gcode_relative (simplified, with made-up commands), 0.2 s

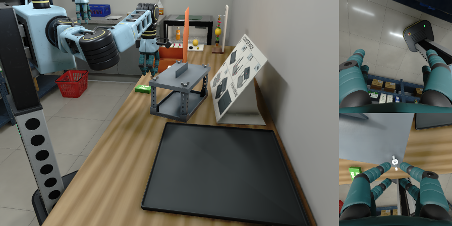R 328 -359 1053, 0 0 -100, -78 -62 0, 16, tips 19 -16 131, 19 16 131, -19 16 131, -19 -16 131. L 311 270 1174, 0 0 -100, -48 -88 0, 112, tips 19 66 131, 19 -66 131, -19 -66 131, -19 66 131. Base. Camera -193 -1187 1404, 52 70 -49, 80 -60 0

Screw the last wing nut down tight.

T1 G91 G1 X-4.0 Y-6.8 Z0.3 A0.0 B0.0 C23.8 S16.5
